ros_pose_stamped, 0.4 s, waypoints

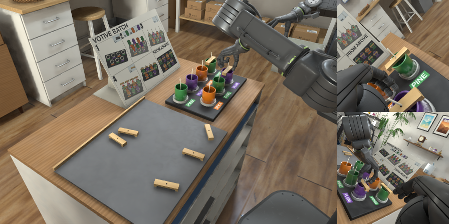R 520 -257 186, -3 44 -90, 59 73 34, 81, tips 13 -10 103, 18 89 104, 3 90 105, -11 90 102, -24 88 86. L 558 -14 96, 0 0 -100, -95 -30 0, 39, tips 12 -13 105, 20 -65 106, 6 -65 106, -9 -35 50, -18 -34 45. Base. Camera -129 807 662, 63 -46 -62, -59 -81 1
right_pose: {position: {x: 0.5198, y: -0.2570, z: 0.1865}, orientation: {x: -0.299, y: -0.927, z: -0.211, w: 0.085}}
right_gripper: {position: 0.0806}
right_thumb: {thumb_x: 0.0125, thumb_y: -0.0104, thumb_z: 0.1033}
right_index: {index_x: 0.0177, index_y: 0.0890, index_z: 0.1043}
right_middle: {middle_x: 0.0033, middle_y: 0.0896, middle_z: 0.1053}
right_ring: {ring_x: -0.0105, ring_y: 0.0899, ring_z: 0.1022}
right_little: {little_x: -0.0236, little_y: 0.0879, little_z: 0.0858}
left_pose: {position: {x: 0.5578, y: -0.0136, z: 0.0963}, orientation: {x: 0.808, y: -0.590, z: -0.001, w: 0.001}}
left_gripper: {position: 0.0394}
left_thumb: {thumb_x: 0.0125, thumb_y: -0.0129, thumb_z: 0.1051}
left_index: {index_x: 0.0204, index_y: -0.0647, index_z: 0.1056}
left_middle: {middle_x: 0.0057, middle_y: -0.0652, middle_z: 0.1058}
left_ring: {ring_x: -0.0085, ring_y: -0.0348, ring_z: 0.0504}
left_little: {little_x: -0.0184, little_y: -0.0337, little_z: 0.0455}
base: {forward: 0.0000, left: 0.0000, turn_left: 0.000}

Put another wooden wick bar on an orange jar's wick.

right_pose: {position: {x: 0.5196, y: -0.2573, z: 0.1865}, orientation: {x: -0.299, y: -0.927, z: -0.210, w: 0.085}}
right_index: {index_x: 0.0178, index_y: 0.0890, index_z: 0.1043}
left_pose: {position: {x: 0.5533, y: 0.0019, z: 0.1442}, orientation: {x: 0.794, y: -0.608, z: -0.001, w: 0.000}}
left_gripper: {position: 0.0424}
left_thumb: {thumb_x: 0.0125, thumb_y: -0.0119, thumb_z: 0.1051}
left_index: {index_x: 0.0204, index_y: -0.0664, index_z: 0.1055}
left_middle: {middle_x: 0.0056, middle_y: -0.0679, middle_z: 0.1057}
left_ring: {ring_x: -0.0085, ring_y: -0.0344, ring_z: 0.0543}
left_little: {little_x: -0.0174, little_y: -0.0332, little_z: 0.0490}
base: {forward: -0.0001, left: 0.0001, turn_left: 0.000}
